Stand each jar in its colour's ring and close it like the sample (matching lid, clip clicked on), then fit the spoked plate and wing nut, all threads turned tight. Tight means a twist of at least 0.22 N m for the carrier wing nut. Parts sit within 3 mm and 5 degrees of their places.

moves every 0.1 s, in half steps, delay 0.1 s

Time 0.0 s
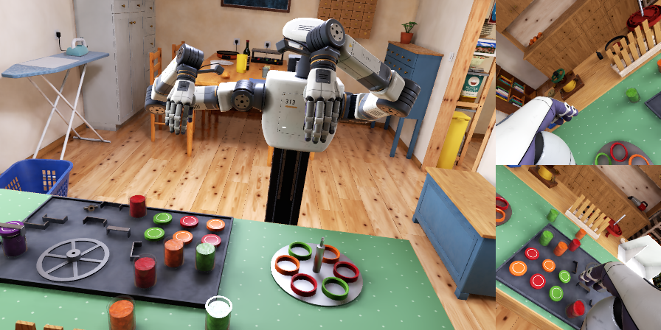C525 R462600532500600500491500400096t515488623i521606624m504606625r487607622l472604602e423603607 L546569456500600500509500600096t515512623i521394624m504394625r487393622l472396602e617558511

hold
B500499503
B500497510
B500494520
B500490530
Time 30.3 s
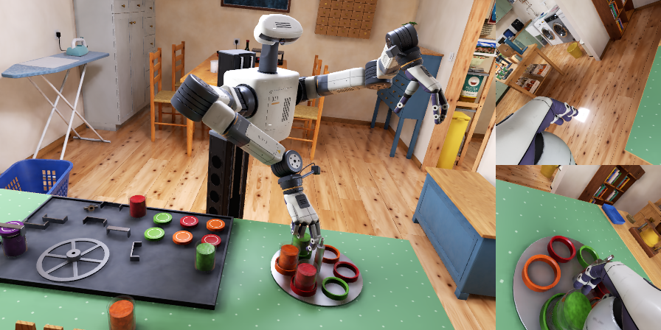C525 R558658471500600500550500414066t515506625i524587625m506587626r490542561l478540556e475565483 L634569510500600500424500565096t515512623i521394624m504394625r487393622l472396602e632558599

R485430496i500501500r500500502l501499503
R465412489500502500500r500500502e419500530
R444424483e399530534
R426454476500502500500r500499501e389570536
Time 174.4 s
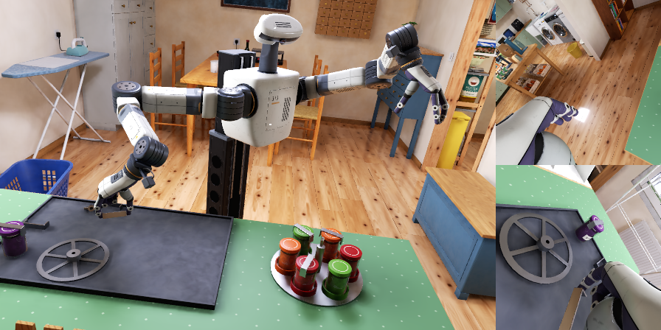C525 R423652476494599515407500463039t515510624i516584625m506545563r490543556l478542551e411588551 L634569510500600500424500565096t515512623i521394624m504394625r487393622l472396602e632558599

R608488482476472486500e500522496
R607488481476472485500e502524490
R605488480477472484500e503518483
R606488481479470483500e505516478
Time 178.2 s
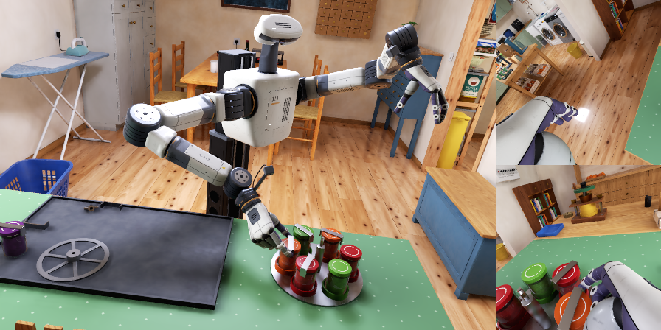C525 R545652454577564493491500400042t517508625i516585626m506545563r490543556l478542551e436593502 L634569510500600500424500565096t515512623i521394624m504394625r487393622l472396602e632558599

Rt499495500i500505500m500499503r500499502l500499501
Ri500503500m500500506r500496504l501498505
R502496499501500508500t499499500i499501500m500500506r500499505l500499504
R506494499502500523500m500500506r500499503l501498504
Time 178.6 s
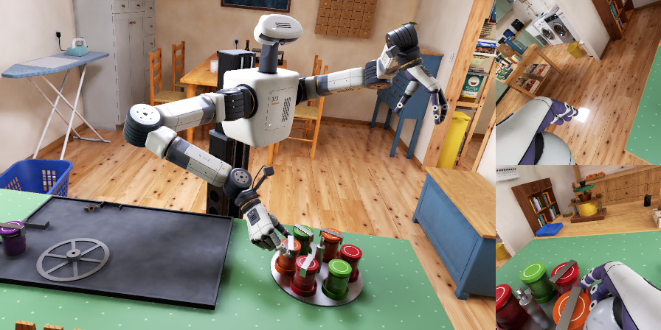C525 R544653454576565493491500400049t516503625i516590626m506544567r490541559l478540554e436593501 L634569510500600500424500565096t515512623i521394624m504394625r487393622l472396602e632558599

R508492499503500536500m500499505r500501504l501499504
R509492500505500540500i500499500m500500504l501499504
R507492501505500541500r500500503
R507492501504500542500m500500501r500500502
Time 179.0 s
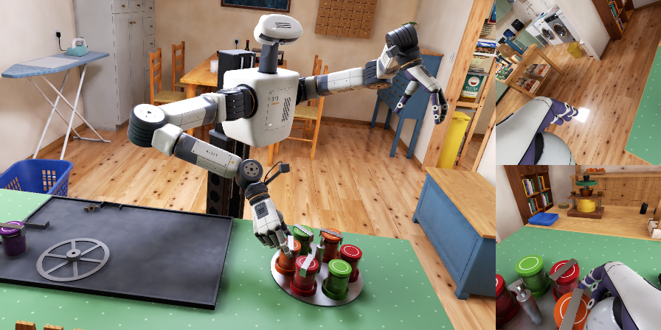C525 R545652454559581495491500400048t515504625i515589626m506544573r490541564l479539558e440592498 L634569510500600500424500565096t515512623i521394624m504394625r487393622l472396602e631558599

R508492499504498542500l500500501
R510494498505500540500r500499501
R508498499505500540500r500499501
R508498499504500542500
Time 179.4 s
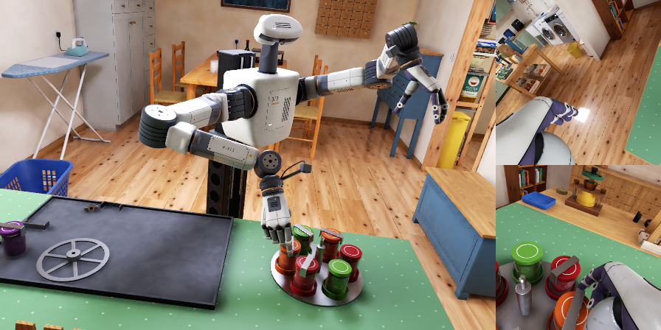C525 R546651454533594497491500400048t515504625i515589626m506544574r490541565l479539560e449589491 L634569510500600500424500565096t515512623i521394624m504394625r487393622l472396602e631558599

R508498499504500542500t500511500i500489500
R509498500503500540500
R506500499503500531500t500505500i500501500
Rt501511499i501489499m500500499r500500499l500500499
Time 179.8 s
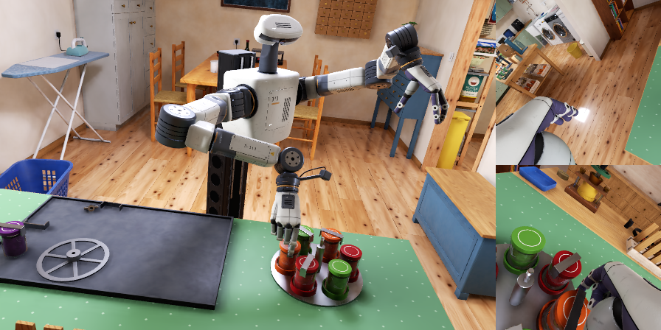C525 R546651454505600499491500400041t515508625i515585626m506544574r490540566l479539560e463585484 L634569510500600500424500565096t515512623i521394624m504394625r487393622l472396602e631558599

R500500500t501525497i502474496m500500497r500500497l501500497
R500500500500500500500t503535493i504463492
R500500500m500500497r500500497l501501497
Rt503539491i504461490m500500497r500500497l501500497
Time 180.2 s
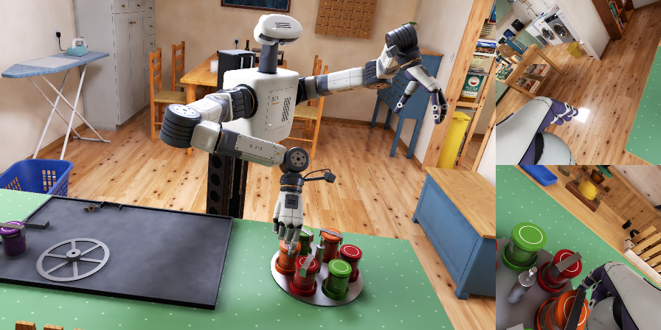C525 R546651454500600500491500400039t515509624i516583625m506544571r490540563l479539557e466584482 L634569510500600500424500565096t515512623i521394624m504394625r487393622l472396602e631558599

Rm500500497r500500497l500500498
R499504498m500500497r500500497l500500498
R499510498
R499518498501500502500m500500497r500501497l500501498
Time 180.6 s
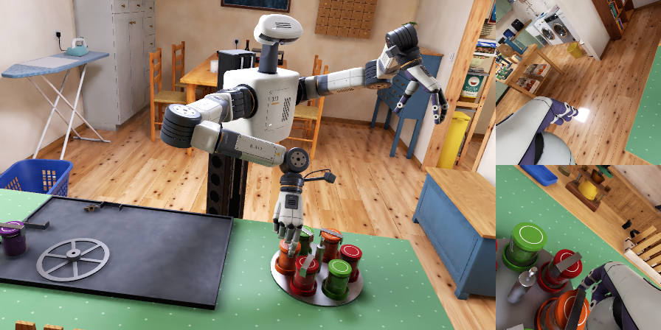C525 R546651454501600500491500400039t515510625i516583625m506544567r490540559l479539554e466584482 L634569510500600500424500565096t515512623i521394624m504394625r487393622l472396602e632558599

R499526498
R497534499m500500497l500501498
R497540499i504462490m500501498r499501499l500501499e505502498
R497542497
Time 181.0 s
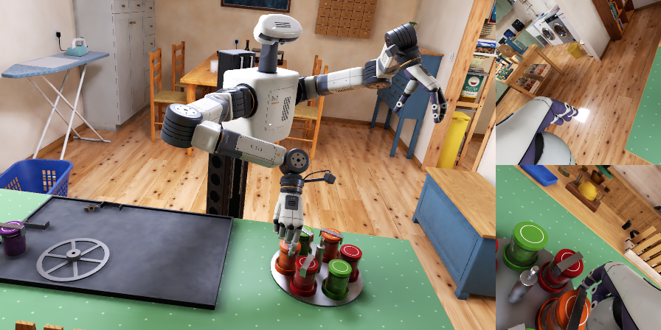C525 R546652454501600499491499400039t514509624i515583625m506544564r490541557l478541552e467584482 L634569511500600500424500565096t515512623i521394624m504394625r487393622l472396602e632558599

R497542499
R497538499i504463491m500501499r500502499l500501499
R497522499
R496508500
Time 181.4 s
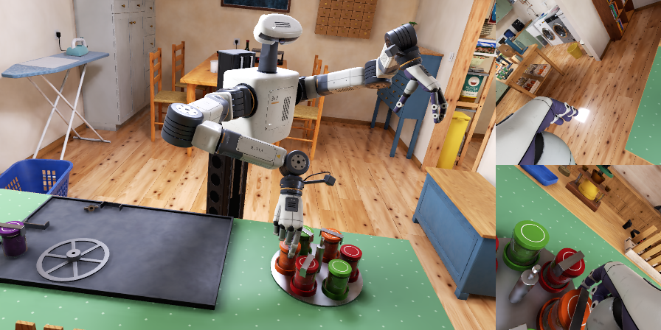C525 R547653453500600499491499400040t513509624i514583625m506545563r490543556l478542551e468584482 L634569511500600500424500565096t515512623i521394624m504394625r487393622l472396602e632558599

R496496500
R496488500
R498482501
R500480500
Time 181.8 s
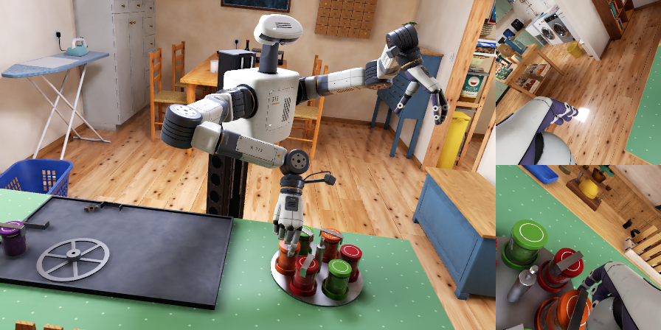C525 R546651453500600500491500400040t515509624i514583625m506545562r490543556l478542551e467584482 L634570510500600500424500565096t515512623i521394624m504394625r487393622l472396602e632558599

R501486502
hold
hold
R500496500
